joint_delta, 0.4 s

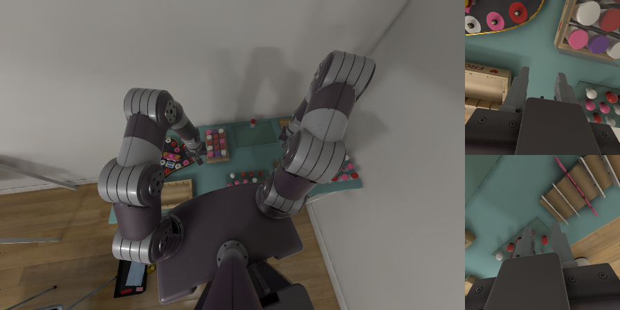R joints 40 13 40 107 0 20 0, 297 -387 202, 0 0 -100, -65 -76 0, 28. L joints -24 41 22 101 0 15 17, 396 37 133, 0 0 -100, -12 -99 0, 40. Torso joints 805. Base. Head -17 63. Camera 3 -22 880, 43 -13 -89, -30 -95 0

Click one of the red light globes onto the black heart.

R499499500501498500503500 L501500500501502499497500 B486524356
